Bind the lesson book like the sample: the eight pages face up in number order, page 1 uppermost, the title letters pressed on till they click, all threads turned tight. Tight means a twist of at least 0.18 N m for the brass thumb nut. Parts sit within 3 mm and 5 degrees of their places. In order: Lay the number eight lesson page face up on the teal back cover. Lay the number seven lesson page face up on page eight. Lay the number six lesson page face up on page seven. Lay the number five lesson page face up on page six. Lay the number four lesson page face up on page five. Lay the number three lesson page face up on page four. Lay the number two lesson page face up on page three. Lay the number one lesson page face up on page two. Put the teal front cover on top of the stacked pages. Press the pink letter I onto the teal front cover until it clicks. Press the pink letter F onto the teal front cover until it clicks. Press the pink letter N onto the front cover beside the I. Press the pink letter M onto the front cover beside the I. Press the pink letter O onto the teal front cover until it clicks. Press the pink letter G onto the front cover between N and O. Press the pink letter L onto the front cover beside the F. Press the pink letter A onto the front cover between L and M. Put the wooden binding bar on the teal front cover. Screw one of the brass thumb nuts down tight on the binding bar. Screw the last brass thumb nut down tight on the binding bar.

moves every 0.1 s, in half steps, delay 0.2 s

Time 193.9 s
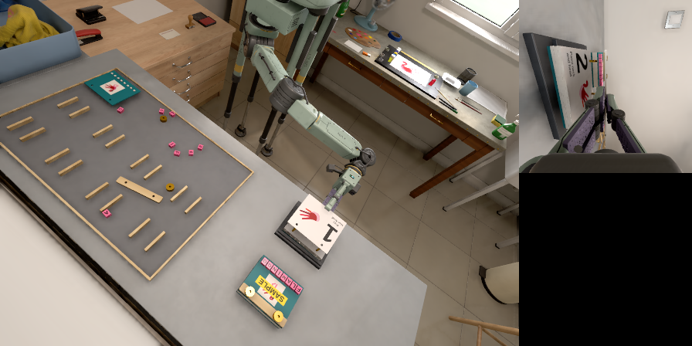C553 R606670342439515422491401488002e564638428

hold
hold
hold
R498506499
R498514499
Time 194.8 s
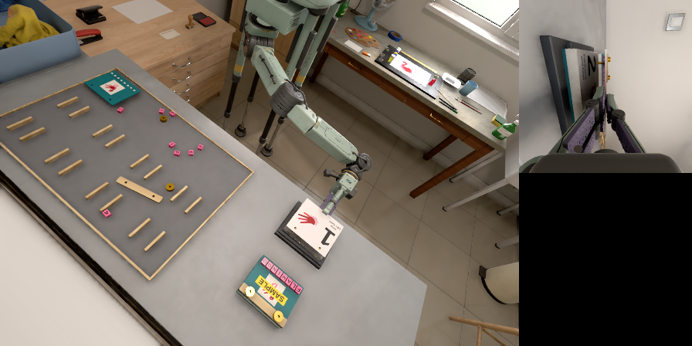C553 R606674341439515422491401488002e565641428

R500520500
hold
hold
R500500500500500500510
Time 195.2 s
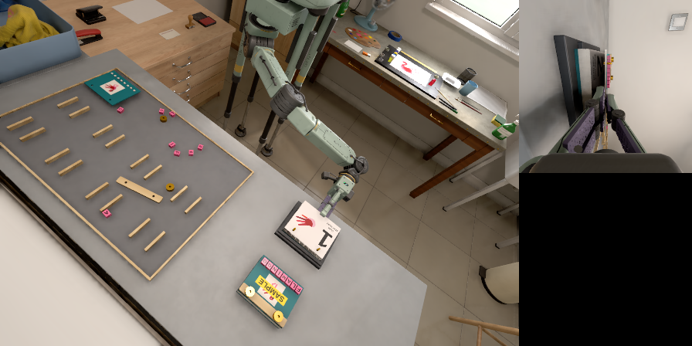C553 R606678341439514422491401488002e566642428

R500500500500500500507
hold
hold
hold
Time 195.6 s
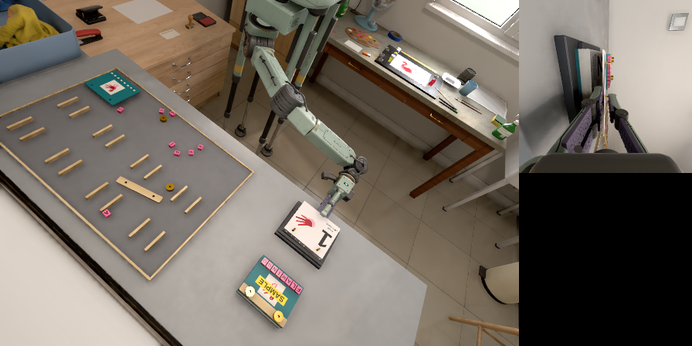C553 R606678341439515422491401488016e566642428

R503500503
R506500508
R511500512
R514496515500500500509
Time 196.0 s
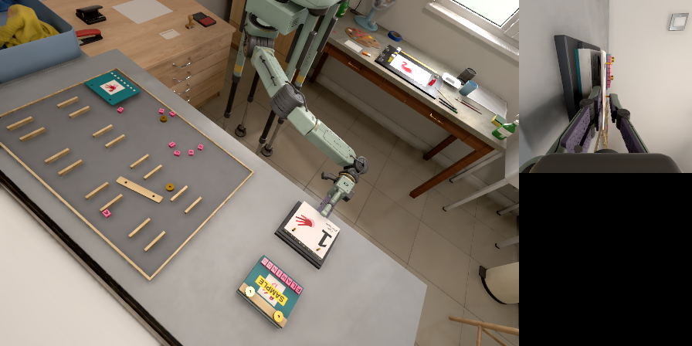C553 R606678342439515422491401488013e566642428

R510476519503500497500
R501454522509500493500
R468438525515500488500
R435438528517500487500e408434489
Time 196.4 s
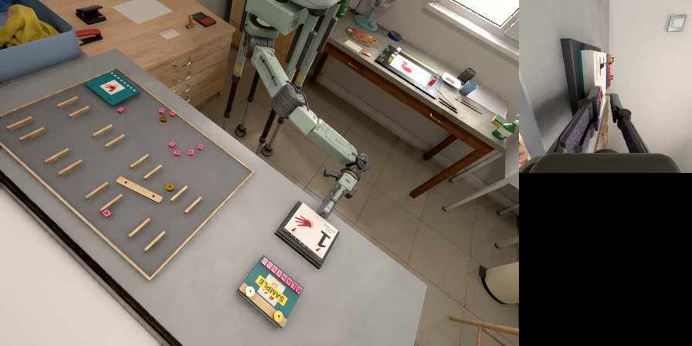C553 R608675345440517422490401487022e564639428

R411446530517500489500e390436493
R401460535514500490500e384450499
R393476539512502491500e381462507
R390486540509502493500e383470514
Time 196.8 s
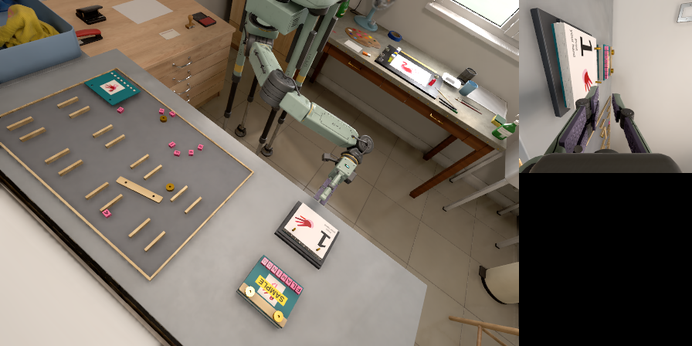C553 R592662353443532424481405474022e543627427

R392498542508502496500e387478519
R392504542506502496500e389484526
R389508544506502496500e391488533
R389506544505502498500e392488540
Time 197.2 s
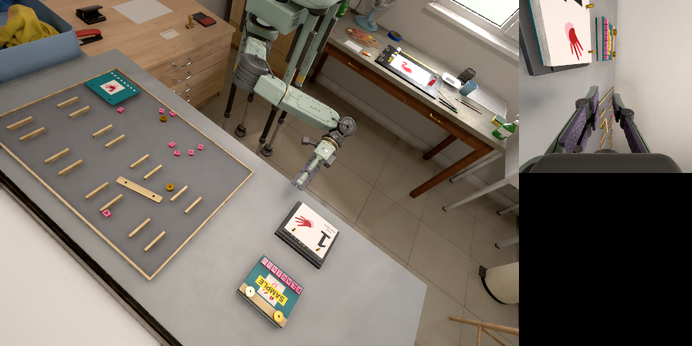C553 R571661362444538426477408470022e519621431

R394506543505502498500e399490547
R392508542506502496500e395490556
R391510544506500496500e399494564
R391506544505500498500e402490573
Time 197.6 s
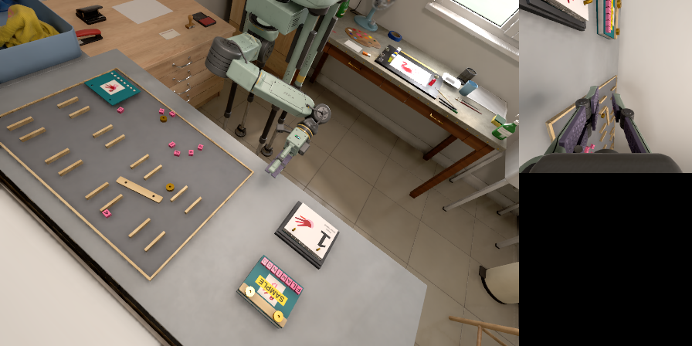C553 R551662370445541427475409467022e497619442

R395506544505502498500
R396506542506502496500
R394508543506500496500e417500596
R401506541505500498500e425498599
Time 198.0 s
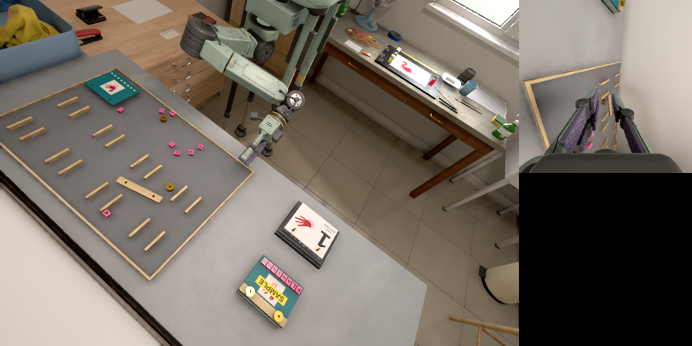C553 R529663379446545429473411464022e477618458

R440504525e457500561
R476502508e485500524
hold
hold
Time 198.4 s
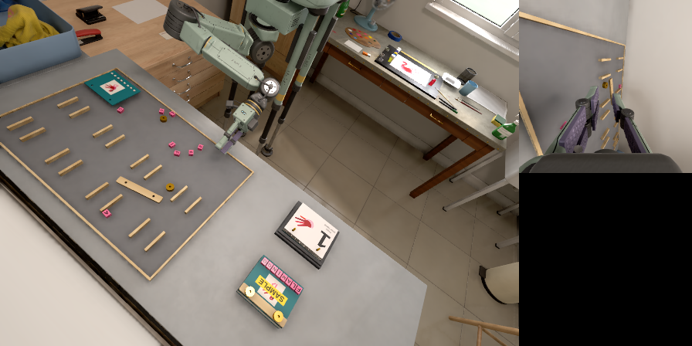C553 R513664386448548430471412461022e467618472

R458502517503500499500
R415504536503500497500
R390506546506500496500e442506628
R395506546506500496500e455506628
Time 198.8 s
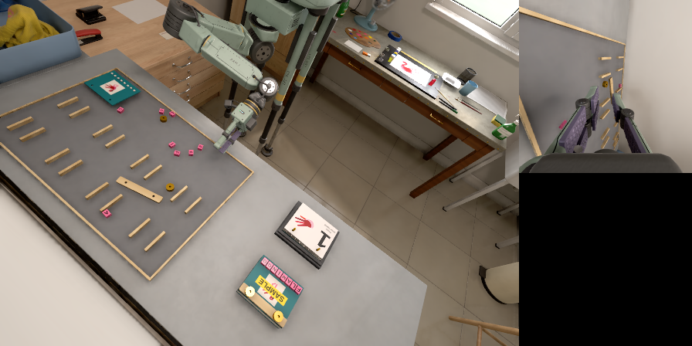C553 R507665388447549431471413460022e462619482

R395506544505500498500e465508628
R397506546503500497500e476514627
R399506551504500495500e486514631
R403506559506500496500e497514628
